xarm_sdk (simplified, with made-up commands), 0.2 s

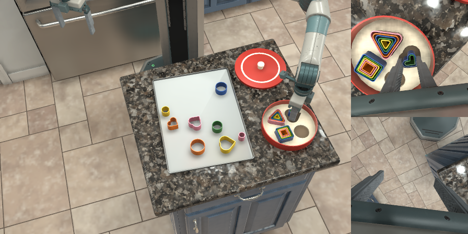R 469 -229 235, 0 0 -100, 0 100 0, 128. L 489 704 33, 0 0 -100, -99 17 0, 33. Base. Camera 1483 633 1481, -49 -22 -84, -33 94 -6
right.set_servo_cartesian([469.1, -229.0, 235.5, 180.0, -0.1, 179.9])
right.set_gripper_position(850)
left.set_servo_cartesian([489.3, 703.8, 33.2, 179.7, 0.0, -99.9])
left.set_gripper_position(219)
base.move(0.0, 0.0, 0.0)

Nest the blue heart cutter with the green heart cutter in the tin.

right.set_servo_cartesian([469.2, -229.0, 235.4, 179.9, 0.0, 179.9])
left.set_servo_cartesian([489.9, 703.9, 32.6, 179.6, 0.0, -99.9])
left.set_gripper_position(285)
